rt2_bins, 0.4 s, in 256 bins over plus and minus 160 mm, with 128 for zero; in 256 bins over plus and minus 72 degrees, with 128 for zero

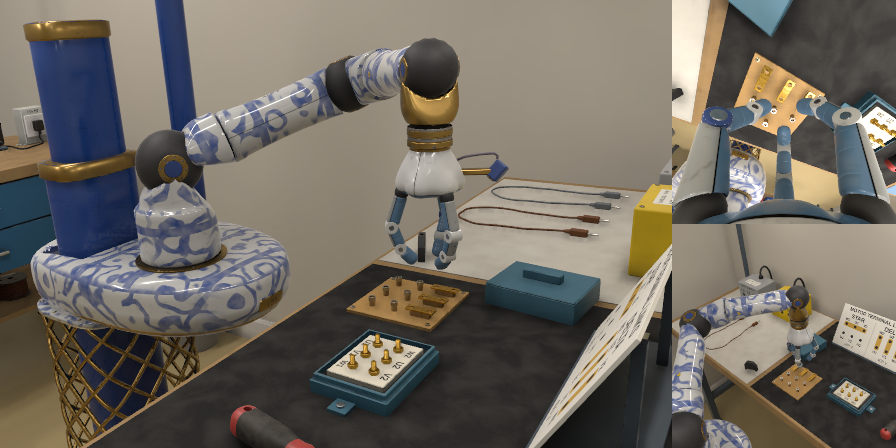R 527 39 84, 0 0 -100, 1 -100 0, 34, tips 0 -25 146, 22 12 147, -22 12 147. Base. Camera 900 -715 402, -55 78 -31, 83 56 -5

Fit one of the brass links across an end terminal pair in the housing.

0 131 124 107 128 128 128 194 128 128 128 128 128 128 128 128 128 128 128 128
